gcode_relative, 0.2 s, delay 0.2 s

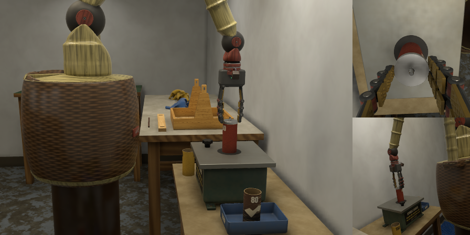R 510 201 305, 0 0 -100, -96 -28 0, 56. Base. Camera 596 -1128 574, -21 96 -20, 98 22 0

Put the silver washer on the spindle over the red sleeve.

G91 G1 X0.0 Y0.0 Z0.0 A0.0 B0.0 C0.0 S67.8
